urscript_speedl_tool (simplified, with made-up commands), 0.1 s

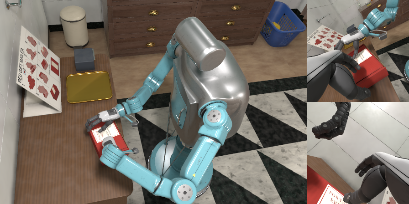R -184 1113 696, -63 70 -33, -62 -72 -32, 58, tips 15 5 124, 21 78 125, 4 77 125. L -77 1082 564, 16 98 8, 48 0 -87, 56, tips 15 -11 125, 21 -83 126, 4 -83 125. Base. Camera 1234, 7 78 62, 100 -8 0

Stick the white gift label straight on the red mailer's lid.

right: speedl(in_tool([-0.158, 0.026, -0.106, -0.31, -0.01, -0.01]), a=5)
right: rq_move(83)
right: set_thumb([0.002, 0.078, 0.013])
right: set_index([0.000, 0.000, 0.000])
right: set_middle([0.000, 0.000, 0.000])
left: speedl(in_tool([0.000, 0.000, 0.000, 0.00, 0.00, 0.00]), a=5)
left: rq_move(96)
left: set_thumb([0.000, 0.000, 0.000])
left: set_index([0.000, 0.000, 0.000])
left: set_middle([0.000, 0.000, 0.000])
set_base([0.000, 0.000, 0.00])
